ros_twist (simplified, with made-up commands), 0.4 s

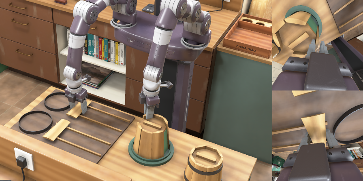R 430 -223 827, -13 0 -99, 1 -100 0, 56. L 446 151 957, -6 -7 -100, -70 -71 9, 19. Base. Camera 1797 761 2149, -72 -36 -59, -47 88 3

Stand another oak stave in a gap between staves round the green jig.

right_twist: {linear: {x: -0.001, y: 0.001, z: 0.005}, angular: {x: 0.00, y: 0.00, z: 0.00}}
right_gripper: {position: 0.043}
left_twist: {linear: {x: 0.002, y: 0.000, z: 0.004}, angular: {x: 0.01, y: 0.00, z: 0.00}}
left_gripper: {position: 0.024}
cmd_vel: {linear: {x: 0.000, y: 0.000}, angular: {z: 0.000}}
